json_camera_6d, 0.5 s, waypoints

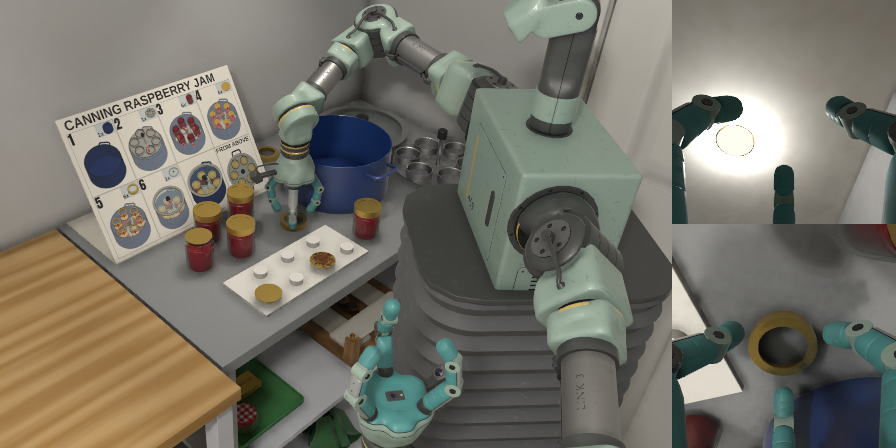R -93 -27 1559, -5 81 59, -1 -59 81, 67, tips 0 -42 147, 36 21 146, -36 21 147. L 70 122 750, 6 -81 -58, -19 -58 79, 71, tips 0 44 146, 38 -22 146, -38 -22 146. Base. Camera 926, 6 -81 -58
{"right": {"position": [-0.093, -0.027, 1.559], "rotation": [-0.999, -0.038, -0.037, -0.007, -0.587, 0.810], "gripper": 0.067, "thumb": [0.000, -0.042, 0.147], "index": [0.036, 0.021, 0.146], "middle": [-0.036, 0.021, 0.147]}, "left": {"position": [0.070, 0.122, 0.750], "rotation": [0.980, -0.062, 0.190, -0.190, -0.581, 0.791], "gripper": 0.071, "thumb": [0.000, 0.044, 0.146], "index": [0.038, -0.022, 0.146], "middle": [-0.038, -0.022, 0.146]}, "base": [0.000, 0.000, 0.000]}

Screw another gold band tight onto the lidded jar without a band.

{"right": {"position": [-0.094, -0.013, 1.570], "rotation": [-0.998, -0.046, -0.032, 0.001, -0.584, 0.812], "gripper": 0.060, "thumb": [0.000, -0.038, 0.146], "index": [0.031, 0.018, 0.145], "middle": [-0.031, 0.018, 0.146]}, "left": {"position": [0.070, 0.122, 0.750], "rotation": [0.980, -0.062, 0.190, -0.190, -0.582, 0.791], "gripper": 0.072, "thumb": [0.000, 0.043, 0.146], "index": [0.037, -0.022, 0.146], "middle": [-0.038, -0.022, 0.146]}, "base": [0.000, 0.000, 0.000]}
